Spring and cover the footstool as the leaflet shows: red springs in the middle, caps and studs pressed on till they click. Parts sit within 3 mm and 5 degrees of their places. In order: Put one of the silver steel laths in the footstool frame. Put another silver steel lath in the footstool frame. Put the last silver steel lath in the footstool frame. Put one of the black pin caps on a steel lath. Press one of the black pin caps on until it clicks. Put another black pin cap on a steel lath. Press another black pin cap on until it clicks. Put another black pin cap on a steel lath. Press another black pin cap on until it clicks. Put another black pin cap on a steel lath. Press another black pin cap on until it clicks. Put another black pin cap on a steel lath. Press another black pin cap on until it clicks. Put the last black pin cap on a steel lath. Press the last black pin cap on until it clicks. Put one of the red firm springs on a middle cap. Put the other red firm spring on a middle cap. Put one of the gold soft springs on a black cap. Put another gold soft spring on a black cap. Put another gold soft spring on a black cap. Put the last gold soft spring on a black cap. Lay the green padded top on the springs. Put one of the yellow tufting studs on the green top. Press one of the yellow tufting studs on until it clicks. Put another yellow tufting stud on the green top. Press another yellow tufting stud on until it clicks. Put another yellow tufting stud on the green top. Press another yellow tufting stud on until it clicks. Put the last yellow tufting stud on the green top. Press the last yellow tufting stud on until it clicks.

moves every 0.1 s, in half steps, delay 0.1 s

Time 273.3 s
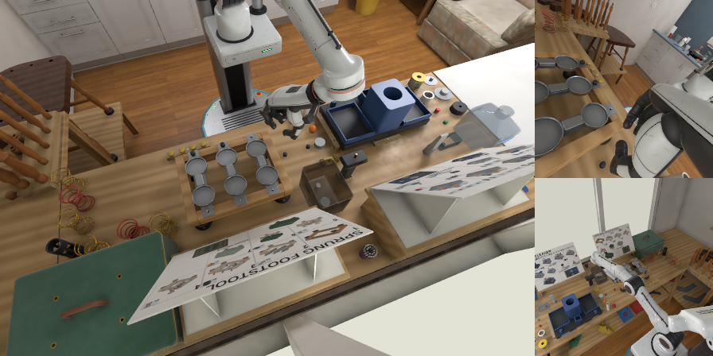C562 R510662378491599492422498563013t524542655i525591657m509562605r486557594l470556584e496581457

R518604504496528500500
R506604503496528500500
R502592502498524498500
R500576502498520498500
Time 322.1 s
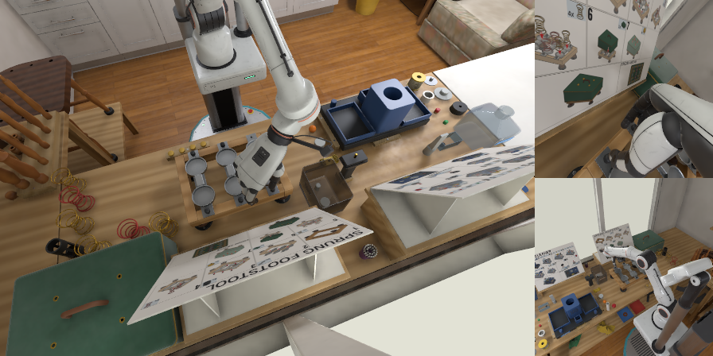C562 R494663324500600500425500434028t521532677i522601678m509562605r486557594l469555584e471557433

hold
R498502500
R496510499500500498500
R496518499
R496524501t501501500
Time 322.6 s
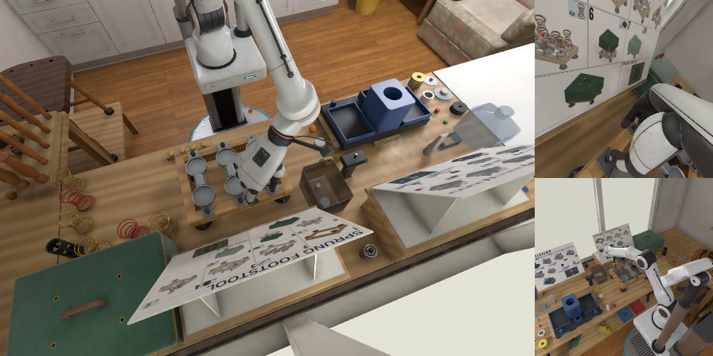C562 R495664324500600500425500433028t521532677i522601678m509562605r486557594l469555584e471557433

R495524503t502502500
hold
Rt503503501
hold
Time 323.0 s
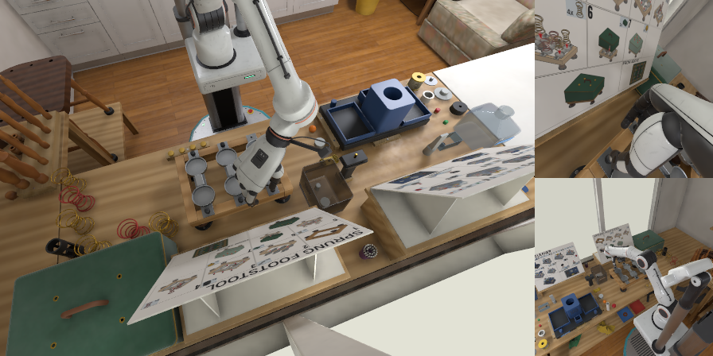C562 R495664324502600501426502433029t520531676i522601678m509562605r486557594l469555584e471557432

hold
Rt503504500
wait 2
R498486502t504504500
R497472504t503505500i500499500
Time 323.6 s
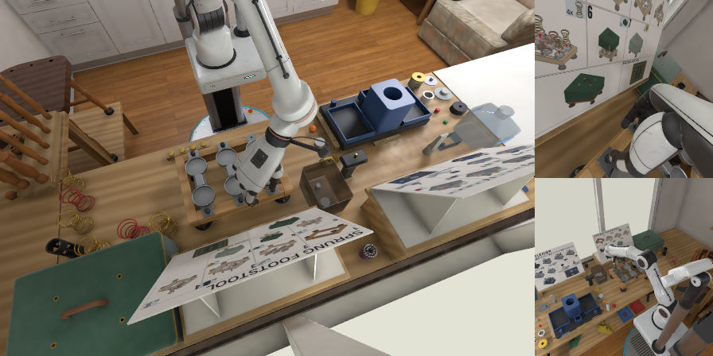C562 R495664324503600501426503433028t520532677i522601678m509562605r486557594l469555584e471557432

R500456502t499507500i499493501
R501452504t498510500i500490501
R502444502t498504500i500488500
R500446502t500504500
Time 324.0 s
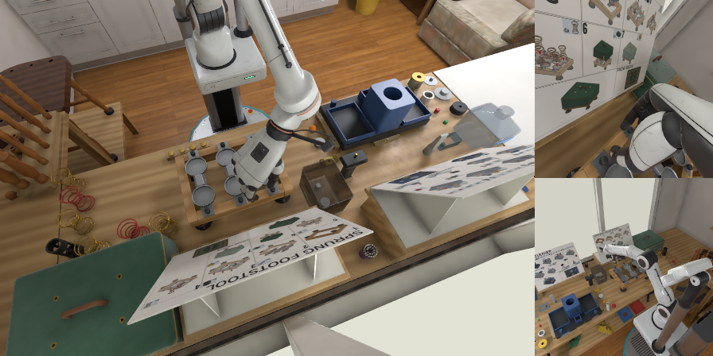C562 R494656324501600500425501434016t522541677i521595679m509562605r486557594l469555584e470555435

R498456502t500501499i500496499
R500466502t501506499i501495499m500500496r500501497l501501497
R500482502t500499500i500499500m499500500r500501500l501500500
R498494502t500502499i500497499m500500499r500500499l501500500
